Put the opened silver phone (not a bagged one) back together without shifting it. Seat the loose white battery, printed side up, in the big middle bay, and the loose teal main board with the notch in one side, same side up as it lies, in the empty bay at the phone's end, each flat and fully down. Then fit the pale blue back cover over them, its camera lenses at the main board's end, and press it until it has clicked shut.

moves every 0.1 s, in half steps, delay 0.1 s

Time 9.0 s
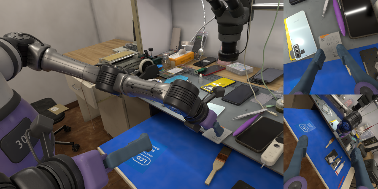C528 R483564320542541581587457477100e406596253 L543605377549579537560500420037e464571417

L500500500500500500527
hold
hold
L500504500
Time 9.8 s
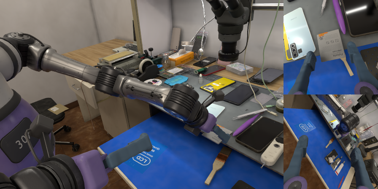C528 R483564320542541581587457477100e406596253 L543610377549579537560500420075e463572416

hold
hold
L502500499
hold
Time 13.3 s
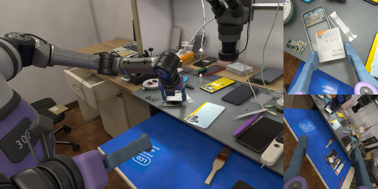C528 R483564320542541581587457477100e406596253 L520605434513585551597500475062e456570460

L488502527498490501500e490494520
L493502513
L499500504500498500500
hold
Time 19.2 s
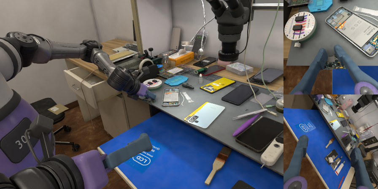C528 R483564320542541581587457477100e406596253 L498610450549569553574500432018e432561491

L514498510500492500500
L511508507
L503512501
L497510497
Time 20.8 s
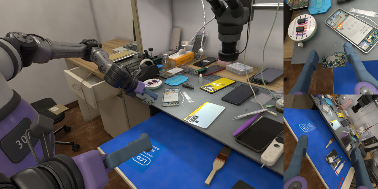C528 R483564320542541581587457477100e406596253 L495606448551569551570500429064e432560491

L488500489
L497500497500502500500
L500500500
hold
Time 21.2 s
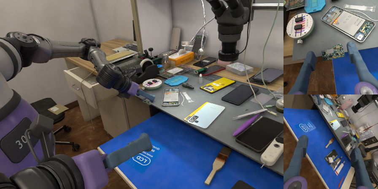C528 R483564320542541581587457477100e406596253 L492605445555569547564500424074e431559492

L500502500
L497516499
L495528497498500501500
L497528497
L499522498
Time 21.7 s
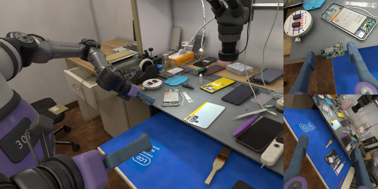C528 R483564320542541581587457477100e406596253 L492609445555570546565500424074e430560492

L500512500
hold
L500500500
hold
L500500500500500500482
hold
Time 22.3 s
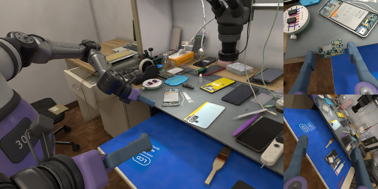C528 R483564320542541581587457477100e406596253 L492612444555570546565500424074e430562492

hold
hold
hold
hold
L500498500500500500494
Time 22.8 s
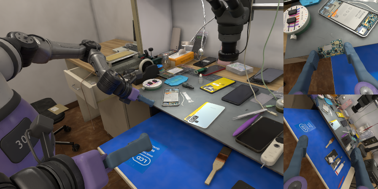C528 R483564320542541581587457477100e406596253 L492612444555570546564500424061e430562492

L500490500
L503482501
L511480509
L519480515
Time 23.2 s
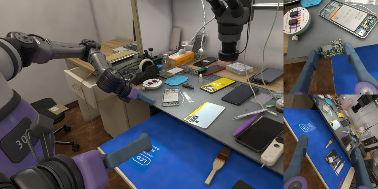C528 R483564320542541581587457477100e406596253 L492609445555570546564500424061e430560492

L521484514
L518490511
L510496505
hold
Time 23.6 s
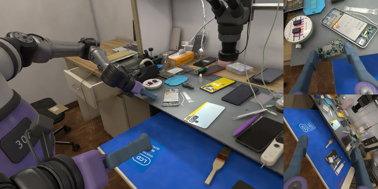C528 R483564320542541581587457477100e406596253 L496606447555570546565500424061e430558493

hold
L515498508497488503500
L531496518494476506500
L538494520490470509500
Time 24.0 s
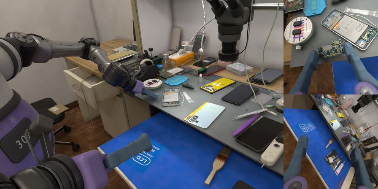C528 R483564320542541581587457477100e406596253 L499606449551572548569500428061e432559491

L540494521490468507500
L540496521490466507500e534502475
L542498520490466507500
L542498520487468506500
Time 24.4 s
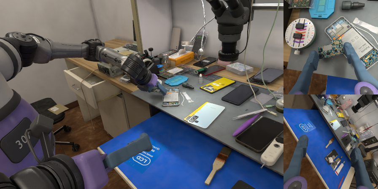C528 R483564320542541581587457477100e406596253 L506605453535578553583500445061e438560487

L540500521487468506500
L540502519489468504500
L539504517489468504500
L534502514490474501500
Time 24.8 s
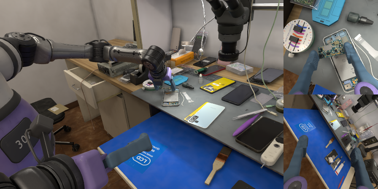C528 R483564320542541581587457477100e405596253 L517605458515585551596500471061e446561479

L525502511492480501500
L513502507
hold
hold
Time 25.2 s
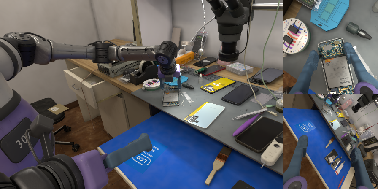C528 R483564320542541581587457477100e405596253 L521606460509587548598500483061e449562476

L500500500
hold
L502506499498498501500
L502514499496498501500
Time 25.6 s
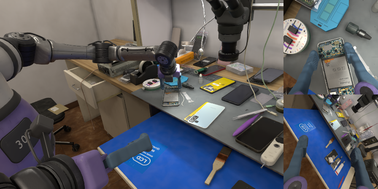C528 R483564320542541581587457477100e405596253 L521606460509587548598500483061e449562476

L500516500496498501500
L500510500498500501500
L500504500
L500502500
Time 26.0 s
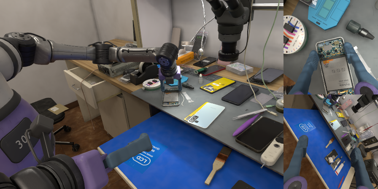C528 R483564320542541581587457477100e406596253 L521609460508588546599500483061e449563476

hold
hold
L500500500500500500526
hold
hold
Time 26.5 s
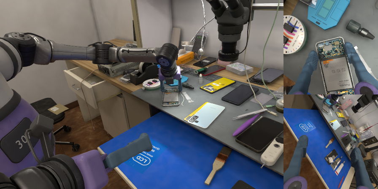C528 R483564320542541581587457477100e406596253 L521609460508588546599500483073e449563476

hold
L499492498
L496478495
L489472478500504500500
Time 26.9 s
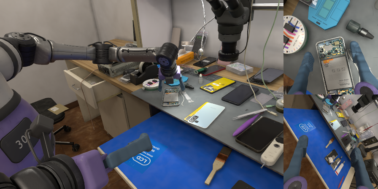C528 R483564320542541581587457477100e406596253 L521607460508588546599500483087e449562476

L474480452502508499500
L464492427503510501500
L460498414503512501500e512500486
L463496409502516499500e520482485
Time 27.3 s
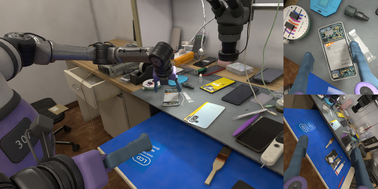C528 R483564320542541581587457477100e405596253 L515604447511588547597500477087e449563475

L469496407504518499500e531468478
L478498404504520499500e539464465
L492498402504522499500e544464453
L515498407504524499500e547456443
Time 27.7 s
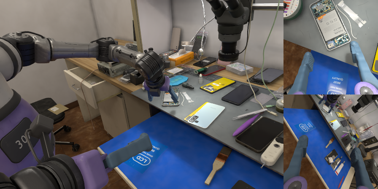C528 R483564320542541581587457477100e405596253 L509603424520586548592500461087e458555467

L543498417504528499500e545456437
L568500437504528499500
L586502460503526497500
L593502481503522497500
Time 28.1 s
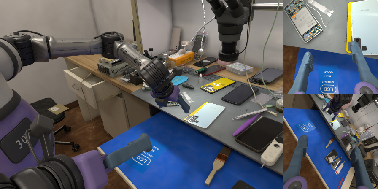C528 R483564320542541581587457477100e406596253 L523603409531583546582501443087e466549453

L591500494501520497500
L582500501501516497500
L569500505501512496500
L552502506499510498500
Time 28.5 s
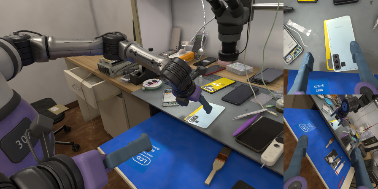C528 R483564320542541581587457477100e406596253 L539603409536582544576501435087e468548447

L540502506499508498500
L525502505
hold
L503500501
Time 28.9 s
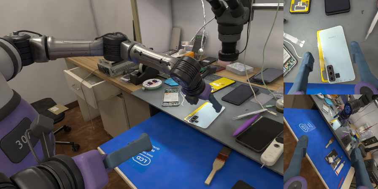C528 R483564320542541581587457477100e406596253 L546603410539582542573500431087e469548444

hold
hold
L500504500500500500460
L500508500500500500460
L500510500500500500460
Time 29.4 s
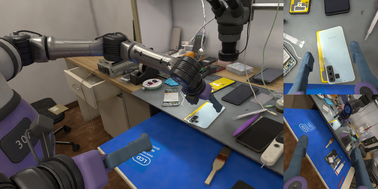C528 R483564320542541581587457477100e406596253 L546604410539582542573500431087e469548443

L501510502500500500460
L501514502500500500462
L500518500
L500520500
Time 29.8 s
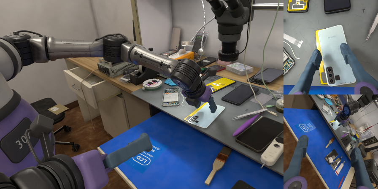C528 R483564320542541581587457477100e406596253 L547606410539582542573500431040e469550443

L499522498
L491514492
L483504486
L478504484
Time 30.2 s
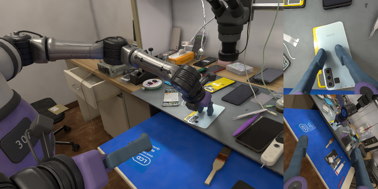C528 R483564320542541581587457477100e406596253 L545610409539582542573500431022e469552443

L476504483
L476504483
L476504483
L476504483500500500500
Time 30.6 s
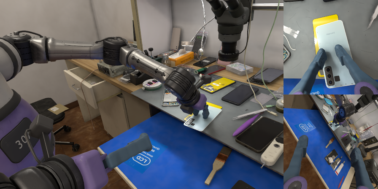C528 R483564320542541581587457477100e406596253 L541610405540582542573500431022e469552443

L476504483
L481504485
L484504488
L489504493
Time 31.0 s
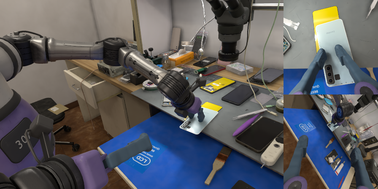C528 R483564320542541581587457477100e406596253 L536610402540582542573500431022e468553443

hold
hold
L500502500
L500500500500500500540
L499486498500500500540
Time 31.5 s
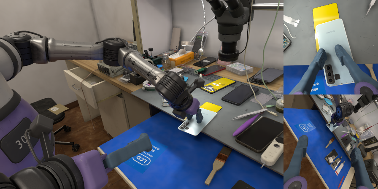C528 R483564320542541581587457477100e406596253 L535610401540582542573500431022e468553443

L498474494500500500540
L488476476500500500540
L477490459
L477498461500498500500
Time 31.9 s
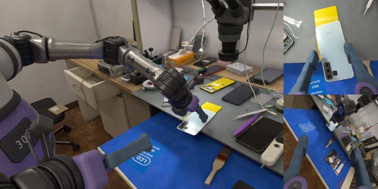C528 R483564320542541581587457477100e406596253 L533606398540582541572500431062e469551443

L483502472
L491502486
hold
hold
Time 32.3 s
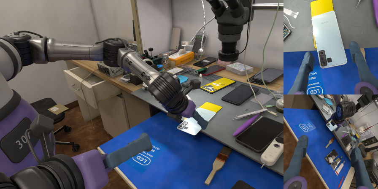C528 R483564320542541581587457477100e406596253 L529606392539582542573500432086e470552439

hold
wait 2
L496512501501500502500
L493524504
L495526504
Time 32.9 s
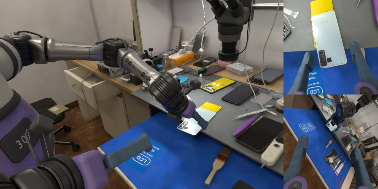C528 R483564320542541581587457477100e406596253 L529607392539582542573500432086e469553439

L499520503
L500512500
hold
hold
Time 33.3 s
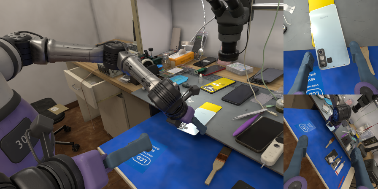C528 R483564320542541581587457477100e406596253 L529612393539582542573501432086e469555439

hold
L500498500500500500482
hold
L500500500
hold
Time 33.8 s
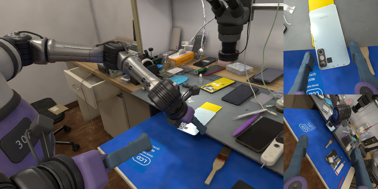C528 R483564320542541581587457477100e406596253 L529611393539582542573501432078e469555439

hold
hold
L500492500
L501480502
L500470506
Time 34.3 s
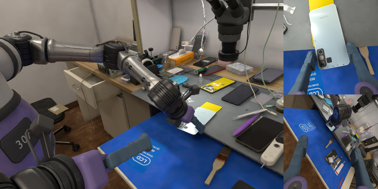C528 R483564320542541581587457477100e406596253 L529609393539582542573500432073e469554439

L498470513
L500480513
hold
L500498500
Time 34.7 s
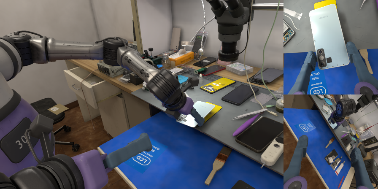C528 R483564320542541581587457477100e406596253 L529605395539582542573501432073e469552442

hold
hold
L485500517500486500500
L466498538500472500500
L449498558500458500500
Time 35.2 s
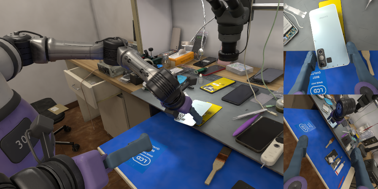C528 R483564320542541581587457477100e406596253 L526605397536582545578500437073e469552442

L438498570500446500500e491498537
L433500574501440502500e494472540
L429498573501436502500e492464542
L429498569501436502500e490462543
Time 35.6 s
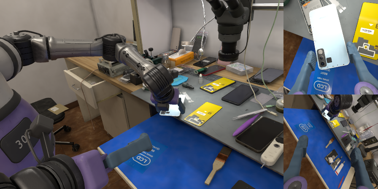C528 R483564320542541581587457477100e405596253 L512604412516582555596500473073e467550451

L432498563501436502500e490456541
L434498557501436502500e489458537
L436498550501436502500e486460536
Re501500502 L441498544501438502500e484458535
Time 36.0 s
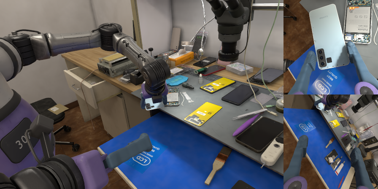C528 R483564320542541581587457477100e406596253 L497604426488582556598500521073e464542461

L446498540499438503500e484458535
Re500498500 L452500534498436501500e481456531
L458500528500436500500e479466532
L464500524501436502500e475488535
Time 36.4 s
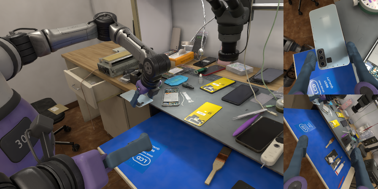C528 R483564320542541581587457477100e405596253 L486604434464582544577500563073e460532468

L471500520499438503500
L478500517498440501500
L484500516500438500500
L493500513500438500500
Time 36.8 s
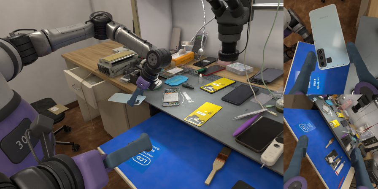C528 R483564320542541581587457477100e406596253 L479604439446582518533501594073e453532479

L501500510500438500500
L509502510500438500500e476502524
L516502510500440500500e479502521
L524502509500440500500e481504519
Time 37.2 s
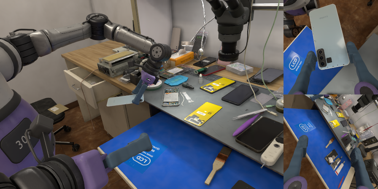C528 R483564320542541581587457477100e406596253 L481604441443582492486501599073e447533484

L533502511500438500500
L542502512499438498500
L547502515499440498500
L556502518500440500500
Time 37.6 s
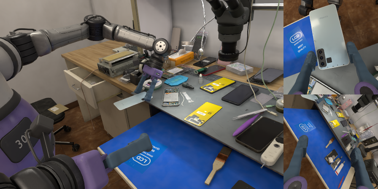C528 R483564320542541581587457477100e405596253 L490604444454582467443501582073e444535488

L564504522500438500500
L569504524499438498500
L572504528499440498500
L570502528499446498500
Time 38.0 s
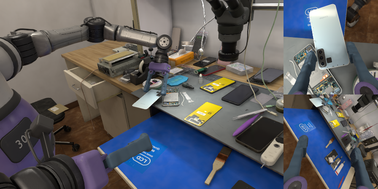C528 R483564320542541581587457477100e405596253 L503605448471582450414501551073e443537488

L563504526500452500500
L548502520500464500500
L534502514501474497500
L517500507501486497500
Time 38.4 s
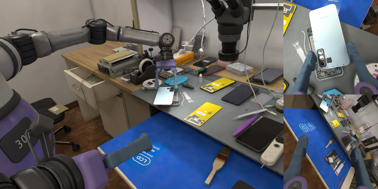C528 R483564320542541581587457477100e405596253 L515606454488582443402501521073e445539487

L505500503
hold
hold
L507502508
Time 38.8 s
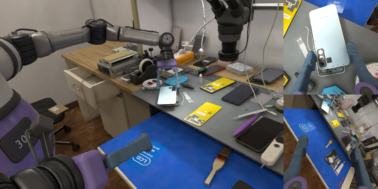C528 R483564320542541581587457477100e405596253 L517606454491582443401501517073e445539487

L516506518
L519510521
L517514520
L510514512
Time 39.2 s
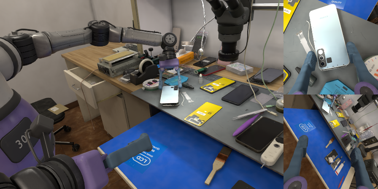C528 R483564320542541581587457477100e405596253 L520607458491582443402501517073e448540484

L503514503
hold
hold
hold
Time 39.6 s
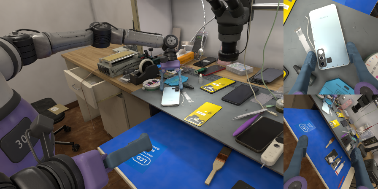C528 R483564320542541581587457477100e405596253 L521609459491582443402501517073e449542482

L500500500500500500510
hold
hold
hold
L500494500
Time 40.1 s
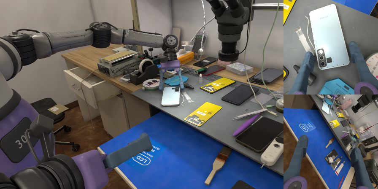C528 R483564320542541581587457477100e405596253 L521609459491582443402501517083e449542482

L500482500e497484503
L499476490
L495478470
L493486458501500502500
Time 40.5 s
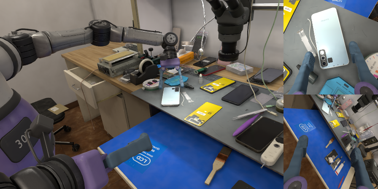C528 R483564320542541581587457477100e405596253 L521606458491582443402502517083e449540483

L492492456
L494496462
L495498470
L496500480499500503500
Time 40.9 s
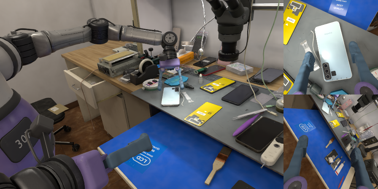C528 R483564320542541581587457477100e405596253 L519604448491582444401501517083e447538484

hold
hold
L500500500
hold
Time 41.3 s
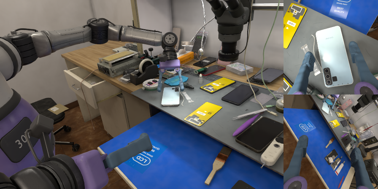C528 R483564320542541581587457477100e405596253 L519604446490582443401500517083e447538484

L500502500500500500460
L500504500500500500460
L500504500500500500460
L500504500
L500506500499500498464
